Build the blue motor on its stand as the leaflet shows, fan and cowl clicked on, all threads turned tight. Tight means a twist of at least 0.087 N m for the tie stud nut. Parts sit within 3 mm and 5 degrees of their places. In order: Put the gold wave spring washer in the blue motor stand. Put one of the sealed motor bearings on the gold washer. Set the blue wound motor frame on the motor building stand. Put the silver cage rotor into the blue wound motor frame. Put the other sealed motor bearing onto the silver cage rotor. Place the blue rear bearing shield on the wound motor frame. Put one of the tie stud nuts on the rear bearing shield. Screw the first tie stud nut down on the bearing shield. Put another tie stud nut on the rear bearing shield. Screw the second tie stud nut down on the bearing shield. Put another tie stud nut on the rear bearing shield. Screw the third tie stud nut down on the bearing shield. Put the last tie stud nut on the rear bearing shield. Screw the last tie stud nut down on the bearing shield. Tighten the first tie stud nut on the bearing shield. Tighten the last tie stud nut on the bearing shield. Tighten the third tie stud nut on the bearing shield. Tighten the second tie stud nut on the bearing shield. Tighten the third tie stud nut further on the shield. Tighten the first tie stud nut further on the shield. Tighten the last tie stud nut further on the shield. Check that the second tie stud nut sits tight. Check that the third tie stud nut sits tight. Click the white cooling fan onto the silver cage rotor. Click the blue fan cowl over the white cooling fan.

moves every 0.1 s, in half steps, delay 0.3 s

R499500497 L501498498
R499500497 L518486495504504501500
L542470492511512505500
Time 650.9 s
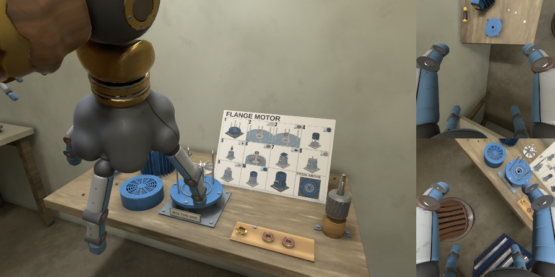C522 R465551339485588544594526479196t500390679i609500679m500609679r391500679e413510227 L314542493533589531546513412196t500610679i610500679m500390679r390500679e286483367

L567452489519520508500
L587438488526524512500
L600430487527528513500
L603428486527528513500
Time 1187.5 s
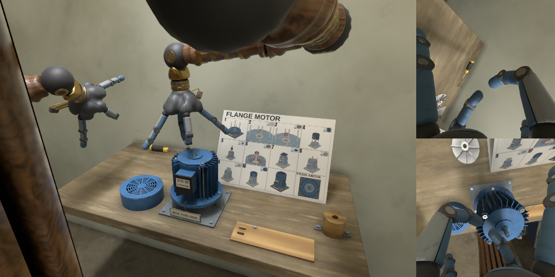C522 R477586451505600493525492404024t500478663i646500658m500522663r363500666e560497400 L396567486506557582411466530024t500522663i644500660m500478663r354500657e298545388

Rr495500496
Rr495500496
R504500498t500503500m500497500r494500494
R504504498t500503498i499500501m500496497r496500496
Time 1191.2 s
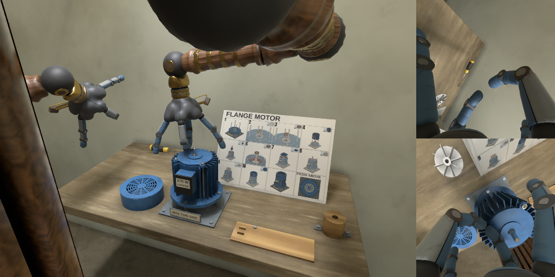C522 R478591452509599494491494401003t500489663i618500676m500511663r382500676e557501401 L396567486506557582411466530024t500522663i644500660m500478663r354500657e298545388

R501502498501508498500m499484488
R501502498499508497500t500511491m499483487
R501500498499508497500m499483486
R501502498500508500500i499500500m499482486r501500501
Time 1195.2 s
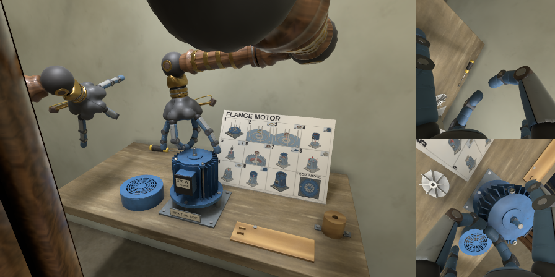C522 R478591452512599488448496415003t500489663i615500677m500511663r384500677e554503403 L396567486506557582411466530024t500522663i644500660m500478663r354500657e298545388

Re495496504
R501502498500502500500
hold
hold
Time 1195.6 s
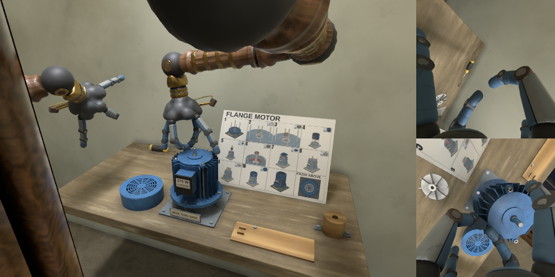C522 R478591452512598487443496418003t500489663i615500677m500511663r384500677e554503403 L396567486506557582411466530024t500522663i644500660m500478663r354500657e298545388

R501504498500502500500t500522479i501500500m499468468
R501504498500506500500t500523478m499467466
R501504498501506498500m499466465
R501504498499506497500i499500500
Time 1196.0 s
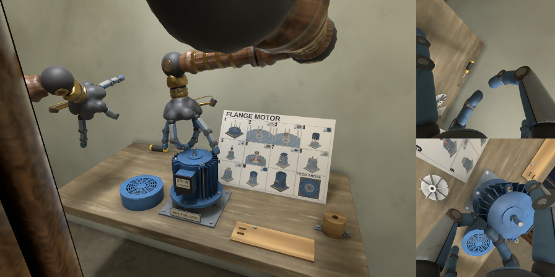C522 R478591452512598487442496418003t500489663i615500677m500511663r384500677e554503403 L396567486506557582411466530024t500522663i644500660m500478663r354500657e298545388

R501504498498506499500
R501504498500506500500
R501504498500508500500
R501504498500508500500
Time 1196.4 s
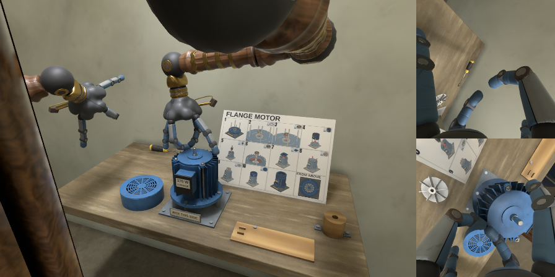C522 R478591452512598487439497421003t500489663i616500677m500512663r384500677e554503403 L396567486506557582411466530024t500522663i644500660m500478663r354500657e298545388

R501504498501506498500
R501504498501506498500
R501504498500506500500
R501504498498506499500
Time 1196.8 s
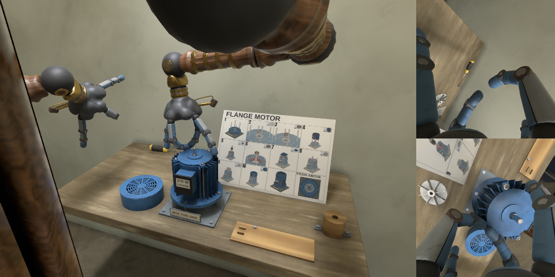C522 R478591452512598486435497424003t500489663i615500677m500512663r384500677e554503403 L396567486506557582411466530024t500522663i644500660m500478663r354500657e298545388

R501504498498506499500
R501504498501508498500
R501504498501508498500
R503504499500506500500
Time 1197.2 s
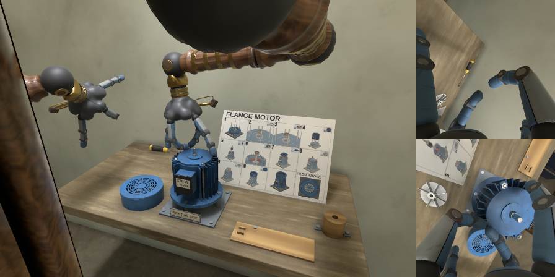C522 R477591452512598485431497427003t500489663i615500677m500512663r384500677e554504403 L396567486506557582411466530024t500522663i644500660m500478663r354500657e298545388

R503504499500506500500
R503504499500506500500
R501504498498506499500
R501504498499508497500
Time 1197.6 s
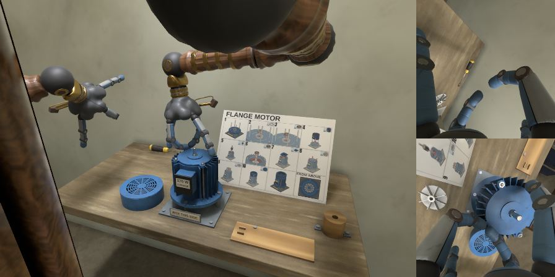C522 R477591452511598485428498431003t500489663i615500677m500512663r384500677e554504403 L396567486506557582411466530024t500522663i644500660m500478663r354500657e298545388

R501504498501508498500
R503504499500506500500
Re496498502
hold
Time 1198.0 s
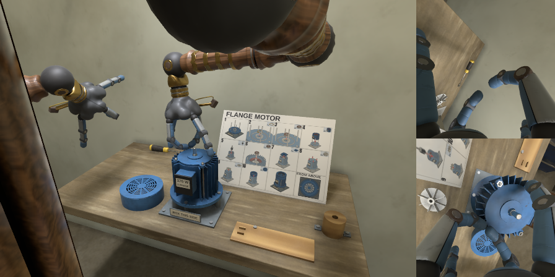C522 R477591452511598484424498435003t500489663i615500677m500512663r384500677e553505403 L396567486506557582411466530024t500522663i644500660m500478663r354500657e298545388

hold
hold
R501504498501508498500
R503504499501516498500
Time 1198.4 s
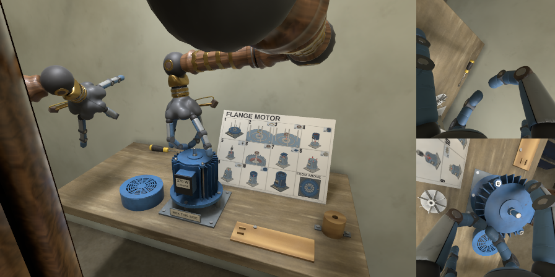C522 R477591452511598483422498437003t500489663i615500677m500512663r384500677e553504403 L396567486506557582411466530024t500522663i644500660m500478663r354500657e298545388

R503504499499518497500
R503504499499518497500
R503504499501518498500
R503504499500518500500
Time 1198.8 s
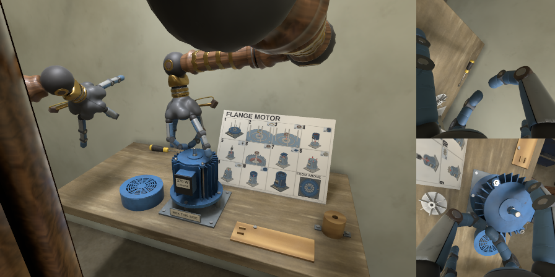C522 R477591452510598483419498442003t500489663i615500677m500512663r384500677e554504403 L396567486506557582411466530024t500522663i644500660m500478663r354500657e298545388

hold
R503504499500504500500
hold
hold
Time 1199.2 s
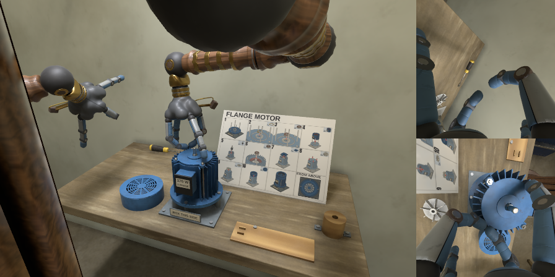C522 R477591452509598482412499453003t500489663i615500677m500512663r384500677e554506403 L396567486506557582411466530024t500522663i644500660m500478663r354500657e298545388

R501498498
hold
hold
Rt500523476
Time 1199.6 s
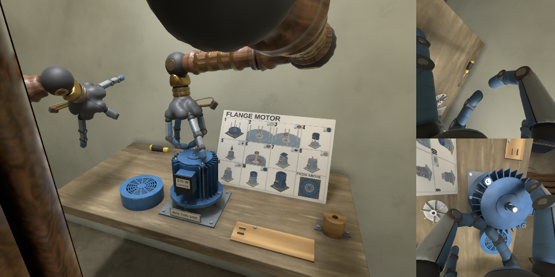C522 R477591452508598482411499455003t500489663i615500677m500512663r384500677e554506402 L396567486506557582411466530024t500522663i644500660m500478663r354500657e298545388

R502498497
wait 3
Rt500517484m499474476
Rt500505496m500491494
Rt500499500m500501500
Rt500498500
Rt500497500m500503500
Rt500497500m500503500
Rt500494500i507500497m500507500r493500497
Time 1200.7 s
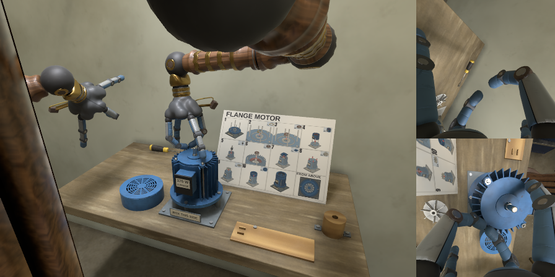C522 R477591452508598482411499455003t500489663i615500677m500511663r384500677e554506402 L396567486506557582411466530024t500522663i644500660m500478663r354500657e298545388

R499498497t500492500i516500491m500508500r482500490
Ri517500491r480500488
Ri516500490r482500488
Ri514500490r487500491
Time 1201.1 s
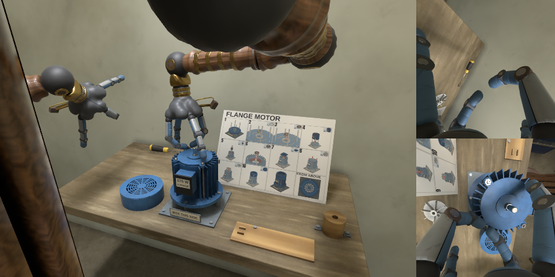C522 R478591452508598482411499455011t500485663i617500676m500515663r383500676e554506402 L396567486506557582411466530024t500522663i644500660m500478663r354500657e298545388

Ri512500491r491500493
Ri509500493r494500495
hold
Rr495500496
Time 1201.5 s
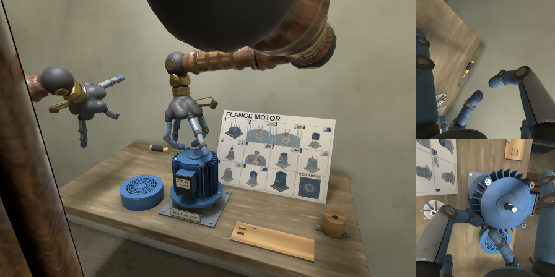C522 R477591452508598482411499455024t500478663i637500665m500521663r360500663e554506402 L396567486506557582411466530024t500522663i644500660m500478663r354500657e298545388

hold
Rr498500498
Rt500504500m500496500
R501500498t500505500m500495500
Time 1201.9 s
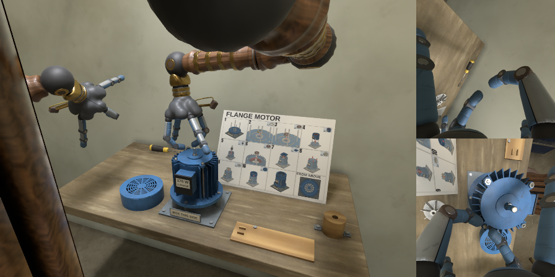C522 R477591452508598482411499455024t500478663i646500658m500521663r356500660e554506402 L396567486506557582411466530024t500522663i644500660m500478663r354500657e298545388

R503502499t500505500m500495500
Rt500506500m500494500
Rt500505500m500494500
Rt500506499m500494499
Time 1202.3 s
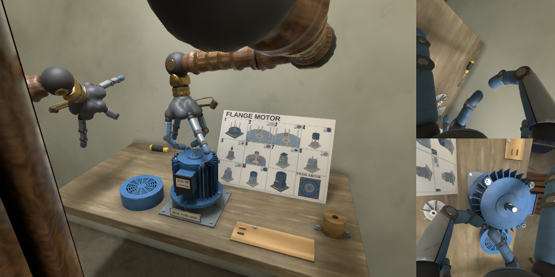C522 R477591452508598482411499455018t500481663i646500658m500519663r354500658e554506402 L396567486506557582411466530024t500522663i644500660m500478663r354500657e298545388

Rt500501499m500497498
Rt500503497i499500501m500493494r502500502
Rt500504497i497500502m500491494r505500504
R504498498501502498500i496500503m500490494
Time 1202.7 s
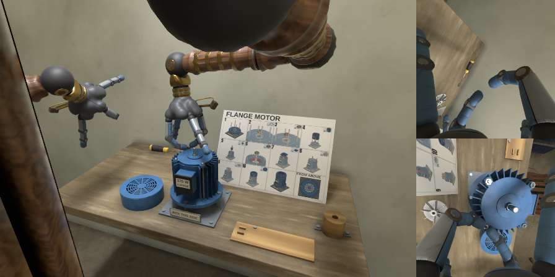C522 R477591452508598482411499455008t500488663i646500658m500515665r354500658e554506402 L396567486506557582411466530024t500522663i644500660m500478663r354500657e298545388

Rt500505498m500490493
R502498497500504500500t500505497i495500504m500488492r504500503
R502500497500504500500t500505496i494500504m500488491r504500503
R502500497500504500500t500506496i495500504m500487490r504500503
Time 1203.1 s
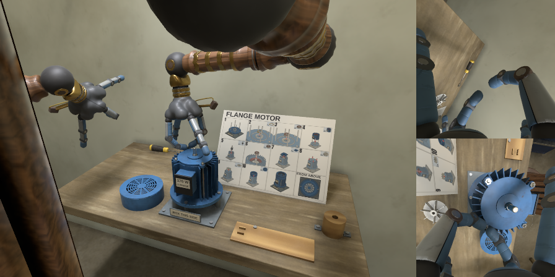C522 R477591452509598482411499455006t500489662i643500660m500514664r359500662e554506403 L396567486506557582411466530024t500522663i644500660m500478663r354500657e298545388

R502500497500504500500t500506495i496500503m500486489r503500503
R502500497500504500500
Rt500507495i498500502m500484488r503500502
R502500497500504500500t500507494i498500501m500483487r498500498
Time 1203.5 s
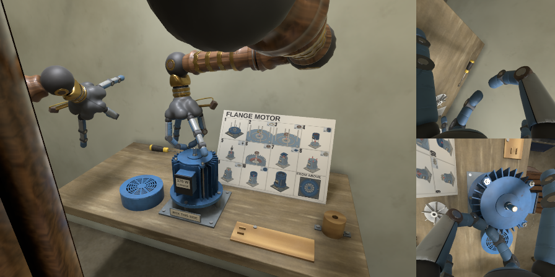C522 R477591452508598481410500457006t500489662i637500665m500514665r363500664e554506402 L396567486506557582411466530024t500522663i644500660m500478663r354500657e298545388

Rt500508494i498500501r497500498
R502500497501504498500i498500501m500482486r501500501
R502500497501504498500t500509493i499500501m500481485
R502502497500504500500i499500501m499480484r501500501
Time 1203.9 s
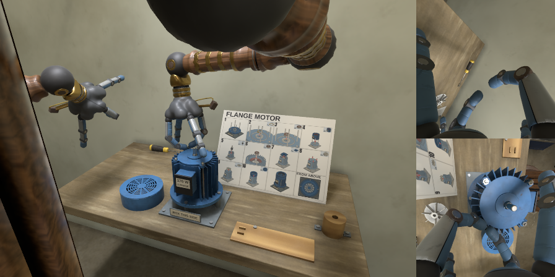C522 R477591452508598481408499460005t500489662i634500667m500514665r365500667e554506402 L396567486506557582411466530024t500522663i644500660m500478663r354500657e298545388

R502502497500504500500
R502502497500504500500t500510492i498500501m499479483
hold
R502502497500504500500t500511491i498500501m499478481
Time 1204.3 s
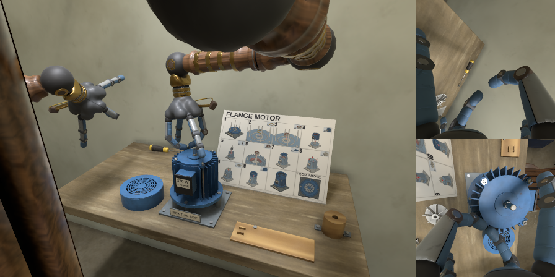C522 R477591452508598481407500462005t500489662i633500668m500514665r365500667e554507402 L396567486506557582411466530024t500522663i644500660m500478663r354500657e298545388

hold
R502502497501504498500t500512490i498500501m499476480
R502502497501504498500
R502502497500504500500t500513489i498500502m499475478r501500501
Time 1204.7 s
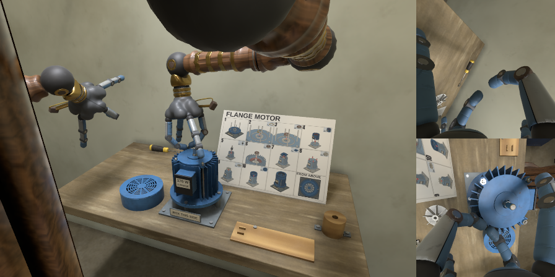C522 R477591452507598480406500465005t500489662i630500669m501514665r363500666e554507402 L396567486506557582411466530024t500522663i644500660m500478663r354500657e298545388

R502502497500504500500
R502502497500504500500t500514489i498500502m499474477
R502502497500504500500t500514488i497500501m498473476r501500501
R502504497501504498500i499500500m498472475
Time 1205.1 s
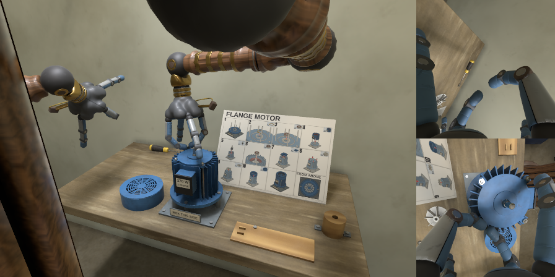C522 R477591452507598480406500467005t500489662i629500670m501514665r364500666e554507402 L396567486506557582411466530024t500522663i644500660m500478663r354500657e298545388

R502504497501504498500t500515487i499500500m498472474
R502504497500504500500i499500501m498471473r501500501
R502504497500504500500
R502504497500504500500t500516486i497500501m498470472
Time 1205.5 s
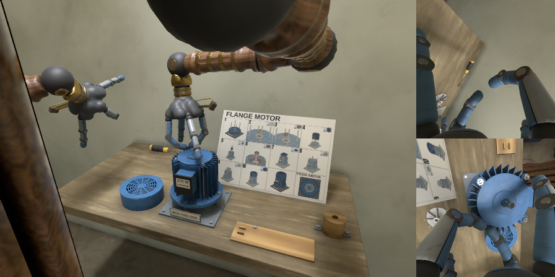C522 R477591452507598480405500470005t500490662i626500672m501514665r365500667e554507402 L396567486506557582411466530024t500522663i644500660m500478663r354500657e298545388

R502504497500504500500t500517486i497500501m498469471r501500500
R502504497503504499500
R502504497503504499500t500517485i499500501m498468469r502500501
R502504497500504500500t500518484i499500501m497468468r506500504
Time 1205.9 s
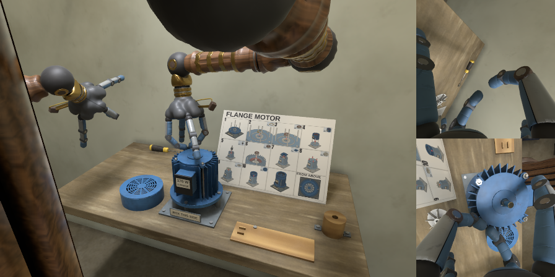C522 R477591452506598480404500473005t500490662i624500673m501514665r366500668e555508402 L396567486506557582411466530024t500522663i644500660m500478663r354500657e298545388

Ri498500501m497467467r507500504
R502504497500504500500
Rt500519483i498500501m497466466r504500502
R502504497501502498500m497466465r505500502
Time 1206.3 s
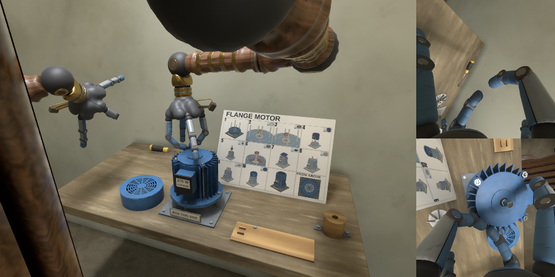C522 R478591452505598481403501475005t500490662i622500674m501514665r369500669e555508401 L396567486506557582411466530024t500522663i644500660m500478663r354500657e298545388

Rt500520482i498500501m497465464r505500503
Rm497464463r505500503
hold
Rt501521480i498500501m497464461r503500501
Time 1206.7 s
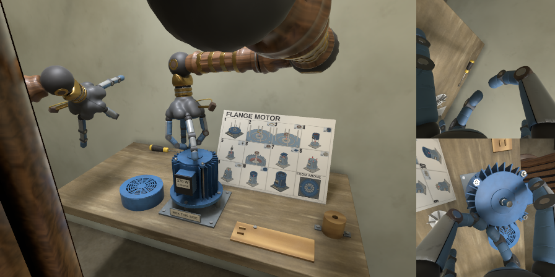C522 R478591452505598481403501477005t500490662i620500675m501514665r376500673e555508401 L396567486506557582411466530024t500522663i644500660m500478663r354500657e298545388

R502504497500504500500
R502504497501514498500i497500501m497463460r502500500e500500500
R502502497501524498500
R502502497501530498500
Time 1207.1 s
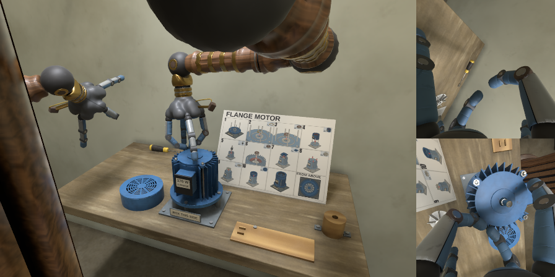C522 R478591452505598481403501477005t500490662i619500675m501514665r382500676e555508401 L396567486506557582411466530024t500522663i644500660m500478663r354500657e298545388

R502502497501528498500
R502502497501516498500
Rt501521480m495463459r501500501
hold
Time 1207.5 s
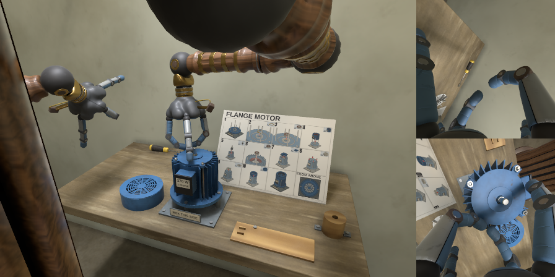C522 R478591452503598480400502493005t500490662i616500677m502514665r384500676e556509400 L396567486506557582411466530024t500522663i644500660m500478663r354500657e298545388

hold
R502502497503512499500
R502502497504526498500e505502496
R502502497504530498500
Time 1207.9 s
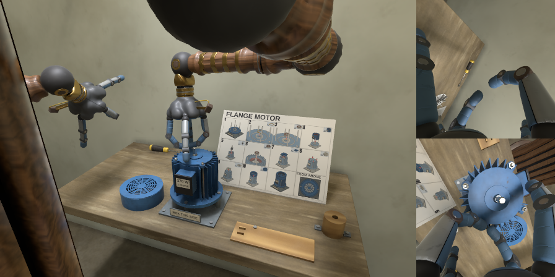C522 R478591452502598481400502500005t500490662i616500677m503514665r384500677e557509400 L396567486506557582411466530024t500522663i644500660m500478663r354500657e298545388

R504502498502528497500
R504502498501518498500t501521480m492463459
R503502499501508498500t501521481
Rt502521481
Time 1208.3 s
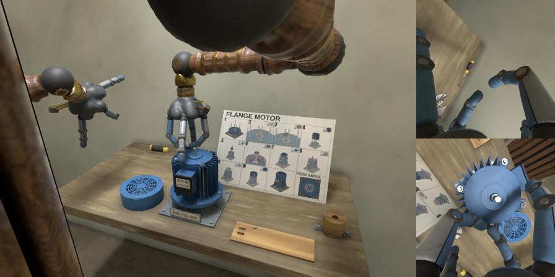C522 R477591452500598482401503514005t500490662i616500677m504514665r385500677e558509399 L396567486506557582411466530024t500522663i644500660m500478663r354500657e298545388

Rt501521481
Rt501521481
Rt501521481
R503502499501504498500t502521481m491463459
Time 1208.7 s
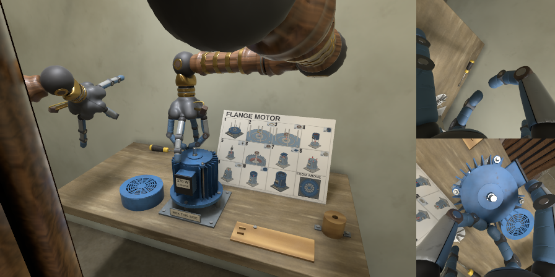C522 R477591451500598483402504522005t500490662i616500677m504514665r385500677e559510399 L396567486506557582411466530024t500522663i644500660m500478663r354500657e298545388

R503502499501514498500t502521481
R504502498504526498500t502521481
R504502498505530496500t502521481e505502496
R504502498505528496500t502520481m489462458
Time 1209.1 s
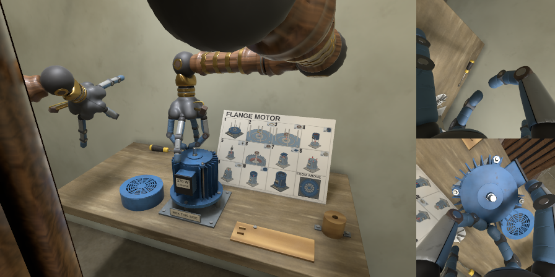C522 R477591451500599483403504524005t500490662i616500677m504514665r385500677e559510399 L396567486506557582411466530024t500522663i644500660m500478663r354500657e298545388

R503502499502518497500t502520481
R503502499t502520481
Rt502520481
Rt503521481m488463458
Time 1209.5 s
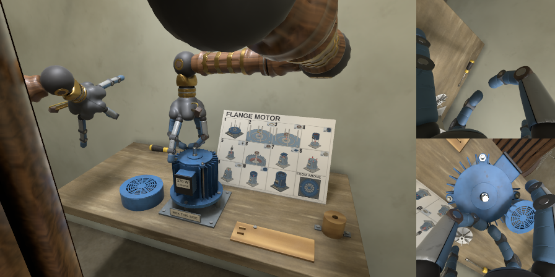C522 R477592451498599486409505542005t500490662i616500677m505514665r385500677e560510397 L396567486506557582411466530024t500522663i644500660m500478663r354500657e298545388

Rt503521481
R504502501500504500500t503520481
R504502501503514499500t503520481m487463458
R503502499505526496500t503520481
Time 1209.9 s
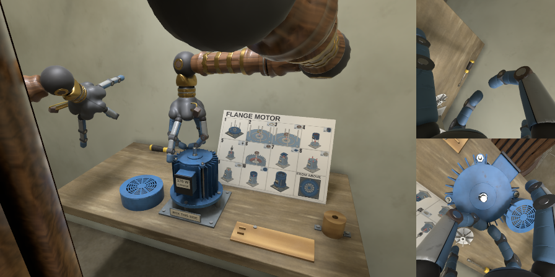C522 R477592451499599485410505543005t500490662i616500677m505514665r385500677e560511397 L396567486506557582411466530024t500522663i644500660m500478663r354500657e298545388

R503502499503530495500t503520481
R504502501503528495500t503520481e500500500
R504502501502518497500t503520481m486463457
Rt503520481
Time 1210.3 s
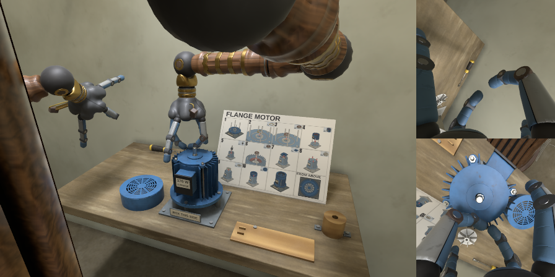C522 R477592451498599487416505554004t500490662i616500677m506514664r385500677e561511397 L396567486506557582411466530024t500522663i644500660m500478663r354500657e298545388

Rt504520481m485463457
Rt504520481
R501498498500500500500t504520481m485463457
Rt504520481m485463457
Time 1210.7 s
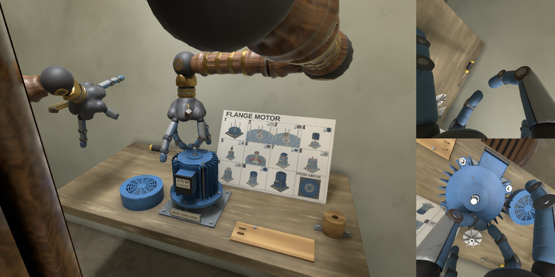C522 R477592451498599488422506562004t500490662i616500677m506514664r385500677e561511396 L396567486506557582411466530024t500522663i644500660m500478663r354500657e298545388

Rt504520481m485463457
Rt504520481
Rt504520481
Rt504520481
